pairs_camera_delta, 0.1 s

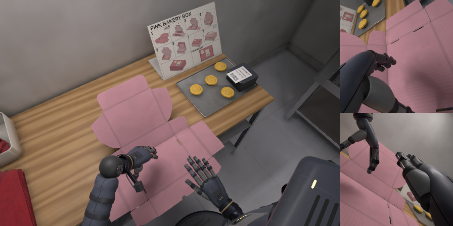R 97 261 828, -48 -16 86, -40 -83 -38, 30, tips 55 104 75, 27 144 96, 4 153 102, -18 145 98, -40 123 85. L -100 216 863, 0 54 84, -67 63 -40, 96, tips 19 9 124, 21 -106 124, 4 -108 125, -13 -108 121, -29 -105 102. Base. Camera 1728, 0 -54 -84

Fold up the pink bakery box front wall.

R: thumb thumb_x=+6 thumb_y=-5 thumb_z=+3 index index_x=-1 index_y=-3 index_z=+4 middle middle_x=+0 middle_y=-1 middle_z=+1 ring ring_x=+0 ring_y=+0 ring_z=+0 little little_x=+0 little_y=+0 little_z=-1 | L: position x=+0 y=+0 z=+0 thumb thumb_x=-4 thumb_y=+3 thumb_z=-2 index index_x=+0 index_y=+0 index_z=+0 middle middle_x=+0 middle_y=+2 middle_z=+0 ring ring_x=+0 ring_y=+1 ring_z=+0 little little_x=+1 little_y=+0 little_z=+1
